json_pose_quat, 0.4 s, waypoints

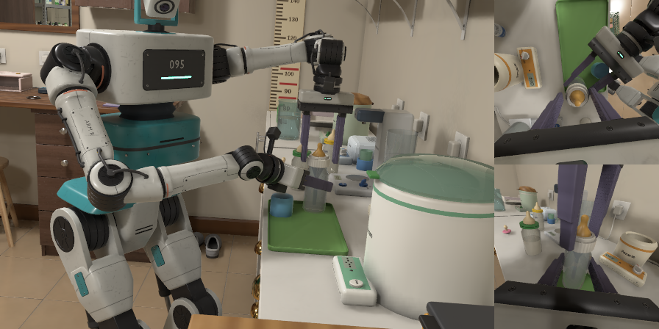R 447 219 76, 16 93 -32, 99 -17 0, 56. L 448 214 145, -1 0 -100, -74 -67 1, 68. Base. Camera 1126 -909 453, -61 75 -25, 77 64 6
{"right": {"position": [0.447, 0.219, 0.076], "rotation": [0.375, -0.621, -0.525, -0.445], "gripper": 0.056}, "left": {"position": [0.448, 0.214, 0.145], "rotation": [0.002, 0.915, -0.404, -0.005], "gripper": 0.068}, "base": [0.000, 0.000, 0.000]}

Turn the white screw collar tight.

{"right": {"position": [0.447, 0.219, 0.075], "rotation": [0.375, -0.622, -0.524, -0.445], "gripper": 0.048}, "left": {"position": [0.447, 0.213, 0.145], "rotation": [-0.004, 1.000, 0.000, -0.005]}}
